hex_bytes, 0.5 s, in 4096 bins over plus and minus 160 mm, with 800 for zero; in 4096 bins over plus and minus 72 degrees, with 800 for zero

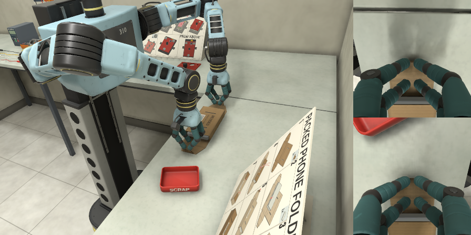R -11 537 661, -1 100 -3, -90 0 44, 4, tips 18 -10 131, 19 10 131, -19 10 131, -19 -10 131. L 120 538 925, 1 100 3, 90 0 -44, 4, tips 18 10 131, 19 -11 131, -19 -10 131, -19 11 132. Base. Camera 572, -5 55 83, 100 10 0

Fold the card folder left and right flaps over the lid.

9CA80891B80A833800F6E80E8007FF8008008008008008008008008009C880191180282B801F83800800800800800800800800800800800800800800800
